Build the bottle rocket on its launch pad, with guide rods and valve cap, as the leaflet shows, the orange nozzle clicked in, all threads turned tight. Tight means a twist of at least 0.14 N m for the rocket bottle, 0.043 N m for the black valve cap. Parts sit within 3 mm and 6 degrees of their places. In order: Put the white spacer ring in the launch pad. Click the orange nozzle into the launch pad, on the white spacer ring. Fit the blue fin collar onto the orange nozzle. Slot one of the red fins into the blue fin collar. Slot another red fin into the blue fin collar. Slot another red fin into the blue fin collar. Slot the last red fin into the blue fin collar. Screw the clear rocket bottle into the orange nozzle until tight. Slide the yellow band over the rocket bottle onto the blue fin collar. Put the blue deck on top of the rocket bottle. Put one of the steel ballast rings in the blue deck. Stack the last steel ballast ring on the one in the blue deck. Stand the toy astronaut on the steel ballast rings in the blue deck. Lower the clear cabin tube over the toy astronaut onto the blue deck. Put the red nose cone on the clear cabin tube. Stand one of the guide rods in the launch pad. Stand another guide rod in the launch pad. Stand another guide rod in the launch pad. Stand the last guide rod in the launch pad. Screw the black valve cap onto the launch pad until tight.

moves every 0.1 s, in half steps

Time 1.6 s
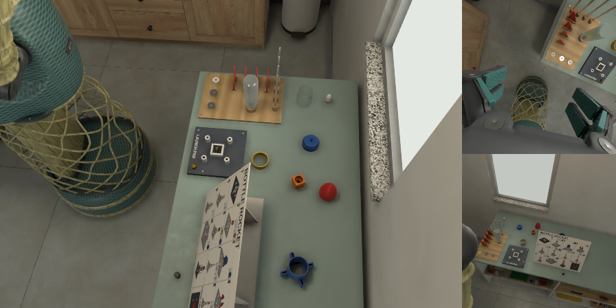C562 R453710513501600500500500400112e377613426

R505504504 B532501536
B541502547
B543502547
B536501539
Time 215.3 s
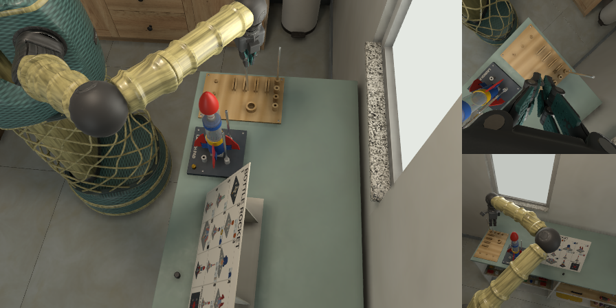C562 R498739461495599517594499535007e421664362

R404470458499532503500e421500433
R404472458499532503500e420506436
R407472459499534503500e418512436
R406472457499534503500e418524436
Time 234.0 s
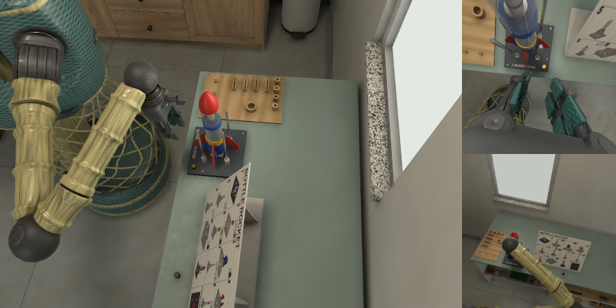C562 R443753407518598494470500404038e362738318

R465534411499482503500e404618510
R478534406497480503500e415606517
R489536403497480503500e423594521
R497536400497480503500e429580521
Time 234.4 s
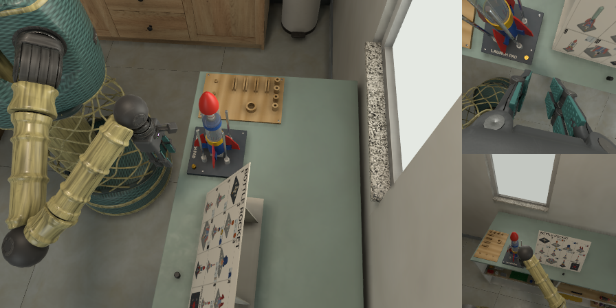C562 R436760387517599497485499401038e343762321

R501536399499480503500e438562522
R503536398498480501500e444550522
R502536398498480501500e447540519
R502536398498480501500e455528517
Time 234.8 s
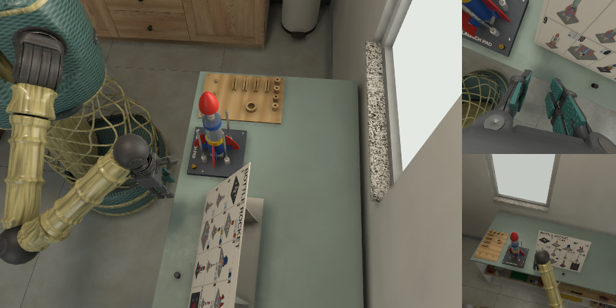C562 R437768365516599500500500400038e330774326

R504536398498480501500e460520513
R504536398498480501500e468514511
R503536400498480501500e473510509
R504534398497480499500e477504506
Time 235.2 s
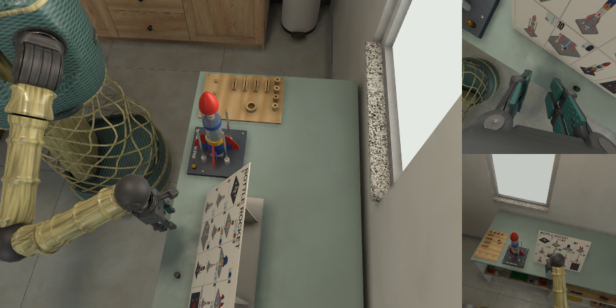C562 R437776343515599503516500401038e323778328

R504534398497480499500e482500504
R504534398497480499500e488500502
R502536398497480499500e491492499
R502540411497482499500e484472490
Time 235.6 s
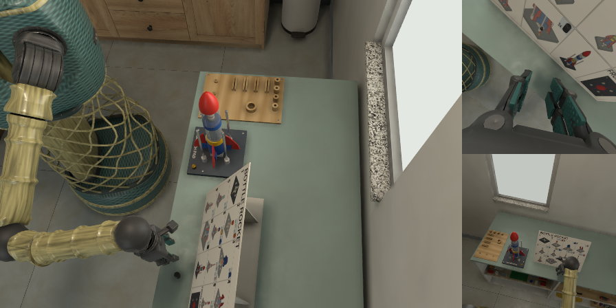C562 R439784320515599505531501405038e321778329

R502544428497486499500e476452485
R502542453497492499500e472446484
R500534481496496499500e478464490
R498524501
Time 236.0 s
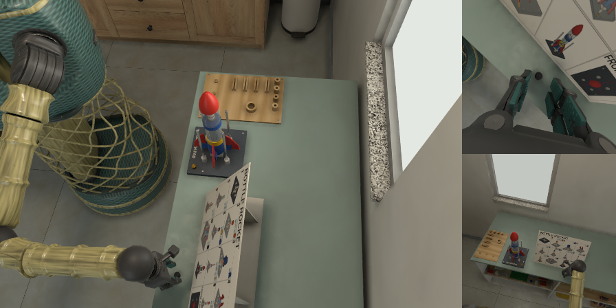C562 R439795305514599507539500408038e316768326

R499512509
hold
R499496511
hold
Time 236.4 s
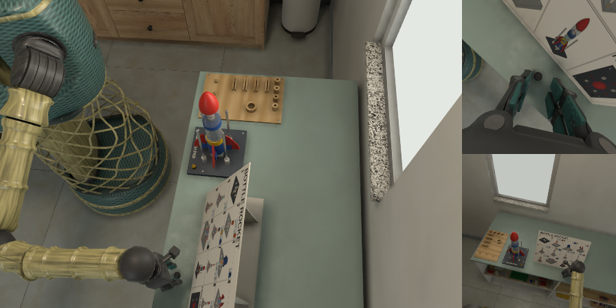C562 R439797305515599506540499408038e315768326

R499496509500500500500
hold
hold
hold
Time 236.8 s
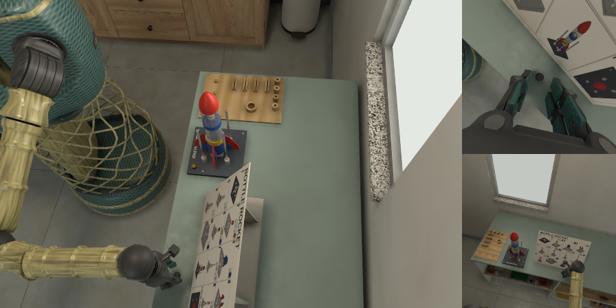C562 R439796306515599506539499408038e314768326

hold
hold
hold
R502504499
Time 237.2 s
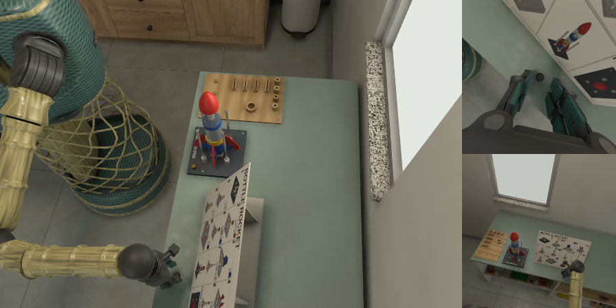C562 R439796307515599505540499408038e315768326

hold
hold
R500504500
R498514501
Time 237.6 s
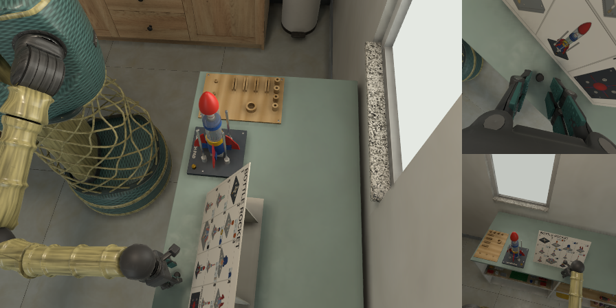C562 R439796307515599506540499408038e315768326

R498524501
R497532499
R499532498e499510504
R500526500
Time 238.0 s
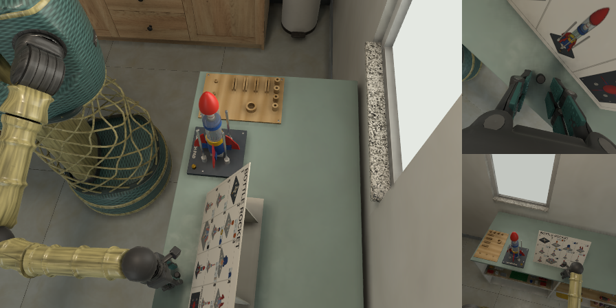C562 R439802306514599506540499408038e314769327

R501516502
hold
R499502503
R499500503500500500476
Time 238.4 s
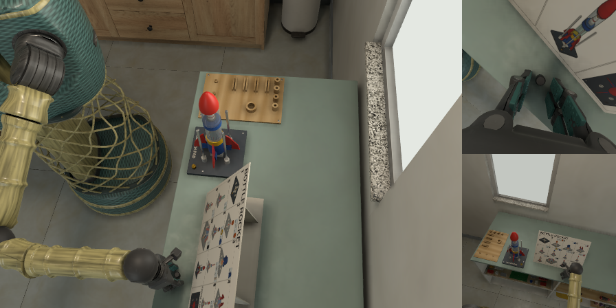C562 R439804306515599506540499408038e313770327

hold
hold
hold
hold
hold
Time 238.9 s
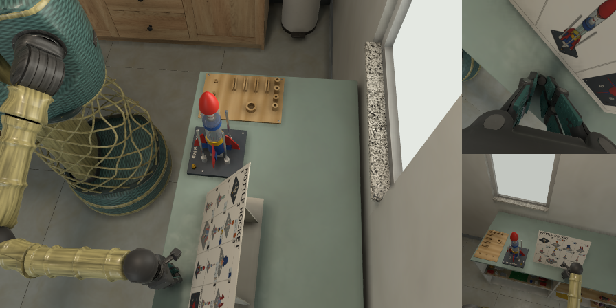C562 R439804306514599506540500408017e313770327

R499500503500500500495
hold
R499498504
hold
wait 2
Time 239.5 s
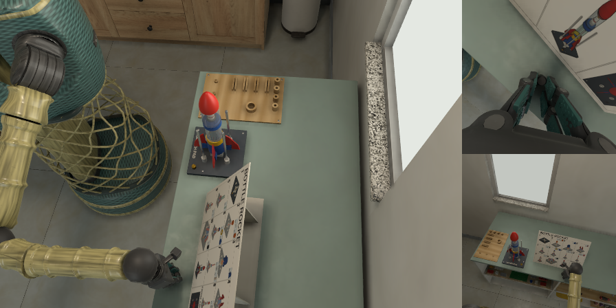C562 R439804306514599506539500408017e313770327

R499486503
R500470506500498500500
R504460524498490501500e513492494
R506462544499480503500e516492493
